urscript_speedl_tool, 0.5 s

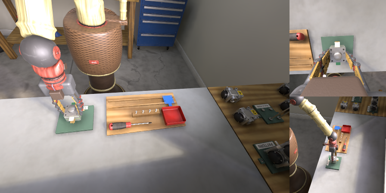R -244 513 312, 0 100 0, -98 0 -19, 56. Camera 601, 10 77 63, 99 -13 0

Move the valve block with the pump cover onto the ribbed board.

speedl(in_tool([0.000, 0.000, -0.011, 0.00, 0.00, 0.00]), a=5)
rq_move(169)
